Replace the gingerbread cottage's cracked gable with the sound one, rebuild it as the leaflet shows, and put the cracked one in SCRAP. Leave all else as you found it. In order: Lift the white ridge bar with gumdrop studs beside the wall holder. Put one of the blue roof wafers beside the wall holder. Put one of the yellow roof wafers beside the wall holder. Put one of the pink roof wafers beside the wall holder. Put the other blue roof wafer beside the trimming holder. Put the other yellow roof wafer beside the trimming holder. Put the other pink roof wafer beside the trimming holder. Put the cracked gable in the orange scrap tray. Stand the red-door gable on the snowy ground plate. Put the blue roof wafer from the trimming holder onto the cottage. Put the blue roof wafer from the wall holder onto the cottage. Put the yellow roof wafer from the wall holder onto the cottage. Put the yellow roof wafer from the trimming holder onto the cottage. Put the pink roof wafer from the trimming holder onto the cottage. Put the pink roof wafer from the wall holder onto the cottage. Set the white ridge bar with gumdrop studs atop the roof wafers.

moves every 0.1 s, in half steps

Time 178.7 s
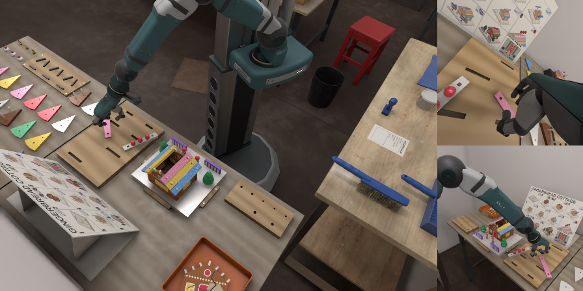C552 R413720441503599511412508453020t517523606i517572608m507544574e495604475

R453528544483532508500
R462524539485526506500
R472518528489518504500
R483510518493510503500
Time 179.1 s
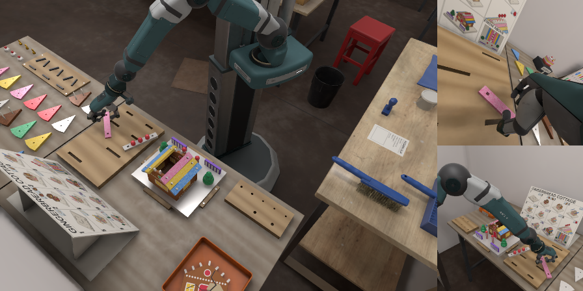C552 R406724447501600501406501467020t517523606i517572608m507544574e491609478

R493502509498504502500
hold
hold
hold
R500514500
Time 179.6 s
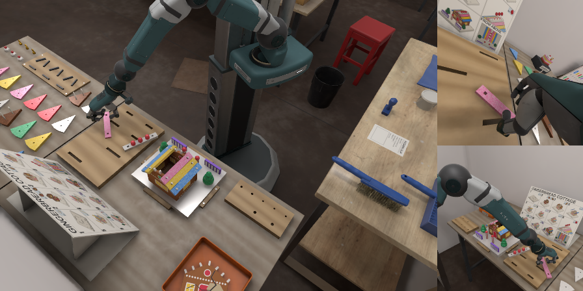C552 R405725448500600500405500469020t517523606i517572608m507544574e490609479

R500528498
R500534498
R500530498
R502524498
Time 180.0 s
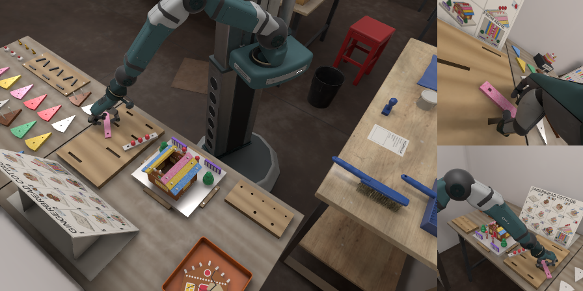C552 R405731447500600500405500469020t517523606i517572608m507544574e488613478

R502516500
R500508500
hold
hold
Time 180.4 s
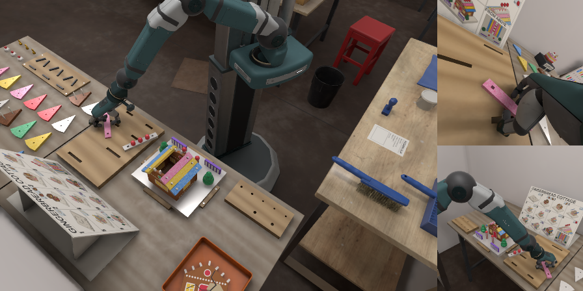C552 R405733447500600500405500469020t517523606i517571607m507544574e488615478

Rt501504500i501496500
hold
Ri500496500
Rt500502501i500496501
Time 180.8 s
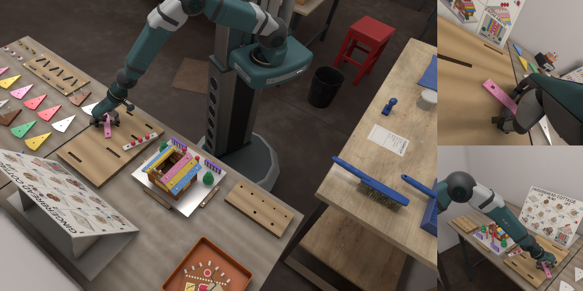C552 R405733447500600500405500469014t518527606i517567607m507544574e488615478

Ri500496501
Rt500502500i500496501
Rt500503499i500495500
Rt500504500i500498500
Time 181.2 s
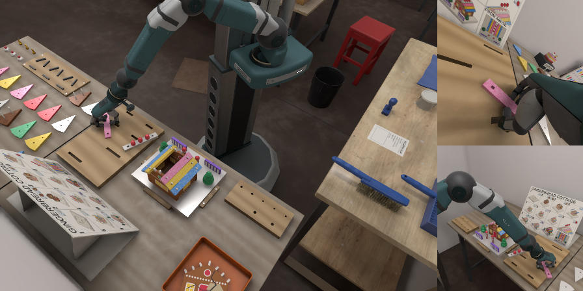C552 R405733447500600500405500469010t517528606i518563608m507544574e488615478

Rt500500499i500499499
Rt500502498i500497498m500500497
Rt500504498i501495498
Rm500500497
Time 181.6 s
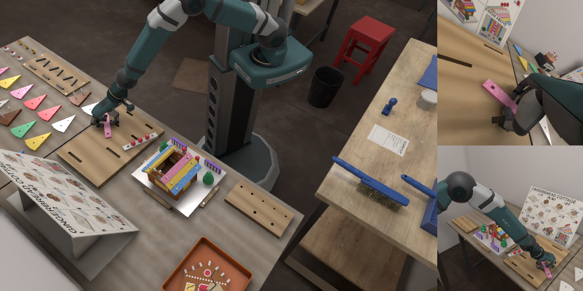C552 R406733447500600500405500469009t517529606i518563607m507544572e488615478

Rt501505498i501494498m500500497
Rm500500497
Rm500500497
R500500500m500500497
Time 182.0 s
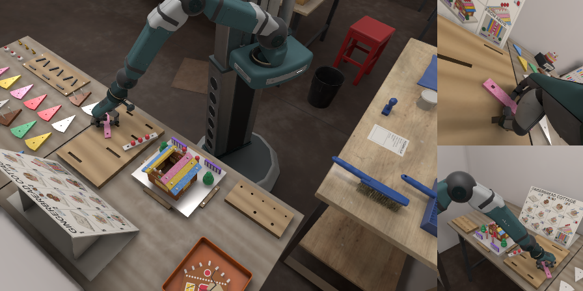C552 R406733447500600500405500469009t518530606i518563607m507544568e488615478

R500492500
R502480500t500504498m500500497
R507462495498502498500
R516450486495506493500m500500497
